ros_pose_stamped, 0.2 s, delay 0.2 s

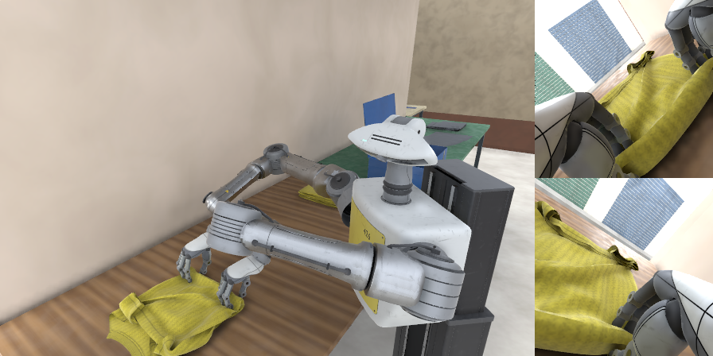R 591 -259 22, 21 10 -97, 88 42 23, 24, tips 15 26 134, 25 65 136, 7 66 135, -11 68 131. L 466 -130 23, 21 10 -97, -88 -42 -24, 26, tips 14 -24 135, 25 -65 136, 7 -66 135, -11 -64 132. Base. Camera 426 717 741, -9 -93 -36, -99 10 -2
right_pose: {position: {x: 0.5911, y: -0.2593, z: 0.0222}, orientation: {x: 0.528, y: 0.841, z: 0.099, w: 0.064}}
right_gripper: {position: 0.0235}
right_thumb: {thumb_x: 0.0145, thumb_y: 0.0261, thumb_z: 0.1342}
right_index: {index_x: 0.0255, index_y: 0.0651, index_z: 0.1359}
right_middle: {middle_x: 0.0066, middle_y: 0.0664, middle_z: 0.1352}
right_ring: {ring_x: -0.0110, ring_y: 0.0679, ring_z: 0.1311}
left_pose: {position: {x: 0.4664, y: -0.1304, z: 0.0230}, orientation: {x: -0.840, y: 0.529, z: -0.063, w: 0.101}}
left_gripper: {position: 0.0257}
left_thumb: {thumb_x: 0.0141, thumb_y: -0.0238, thumb_z: 0.1345}
left_index: {index_x: 0.0248, index_y: -0.0651, index_z: 0.1359}
left_middle: {middle_x: 0.0066, middle_y: -0.0662, middle_z: 0.1353}
left_ring: {ring_x: -0.0114, ring_y: -0.0641, ring_z: 0.1318}
base: {forward: 0.0000, left: 0.0000, turn_left: 0.000}

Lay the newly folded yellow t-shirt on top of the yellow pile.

right_pose: {position: {x: 0.5950, y: -0.2577, z: 0.0210}, orientation: {x: 0.528, y: 0.841, z: 0.101, w: 0.065}}
right_gripper: {position: 0.0001}
right_thumb: {thumb_x: 0.0158, thumb_y: 0.0347, thumb_z: 0.1345}
right_index: {index_x: 0.0247, index_y: 0.0556, index_z: 0.1354}
right_middle: {middle_x: 0.0066, middle_y: 0.0590, middle_z: 0.1353}
right_ring: {ring_x: -0.0110, ring_y: 0.0604, ring_z: 0.1311}
left_pose: {position: {x: 0.4712, y: -0.1281, z: 0.0201}, orientation: {x: -0.840, y: 0.529, z: -0.065, w: 0.105}}
left_gripper: {position: 0.0000}
left_thumb: {thumb_x: 0.0157, thumb_y: -0.0336, thumb_z: 0.1344}
left_index: {index_x: 0.0249, index_y: -0.0544, index_z: 0.1352}
left_middle: {middle_x: 0.0066, middle_y: -0.0581, middle_z: 0.1353}
left_ring: {ring_x: -0.0114, ring_y: -0.0548, ring_z: 0.1309}
base: {forward: 0.0000, left: -0.0001, turn_left: 0.000}
